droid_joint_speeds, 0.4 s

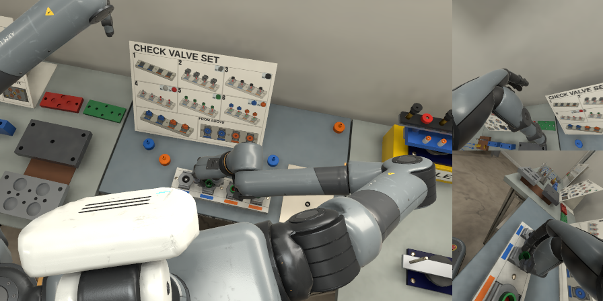R joints 25 66 -75 126 34 -31 12, 376 -94 50, 0 0 -100, 42 91 0, 15, tips 16 29 123, 25 61 125, 6 61 124, -14 42 56. L joints 84 46 -51 101 62 -97 65, 625 47 506, 0 0 -100, -100 0 0, 96, tips 17 13 122, 29 -106 123, 6 -107 125, -18 -107 121. Torso joints 800. Camera 24 -73 1032, 41 -9 -91, -21 -98 0

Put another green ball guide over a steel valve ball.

[0.01, 0.02, 0.01, 0.03, 0.01, -0.01, 0.01, 0.79, -0.003, -0.021, 0.003, 0.000, 0.013, 0.003, 0.000, 0.014, 0.003, 0.000, 0.000, 0.000, 0.00, 0.00, 0.00, 0.00, 0.00, 0.00, 0.00, 0.00, 0.000, 0.000, 0.000, 0.000, 0.000, 0.000, 0.000, 0.000, 0.000, 0.000, 0.000, 0.000, 0.000]
